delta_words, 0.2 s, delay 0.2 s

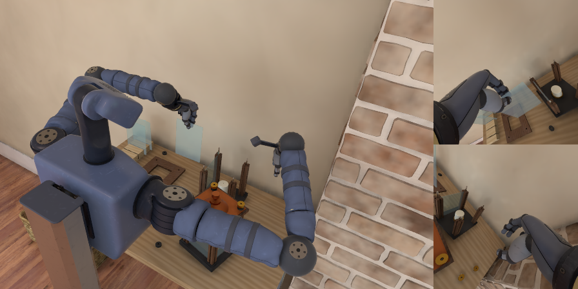R 262 790 922, 1 100 6, 19 -6 98, 38, tips 15 21 124, 24 73 126, 6 74 126, -10 40 66, -21 39 59. L -48 775 1125, 7 99 7, -51 10 -85, 0, tips 14 -41 123, 19 -53 125, 5 -52 124, -10 -43 56, -21 -38 54. Base. Camera 1994, 4 61 79, 100 -7 0

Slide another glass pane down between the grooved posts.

R right 0 tipaway 0 open 1t500500500r500500500l501500499 L right 80 up 41 near 53 cw 1 tipright 1 open 1t504471485i500517492m500512493r500500500l500500501 B500500500
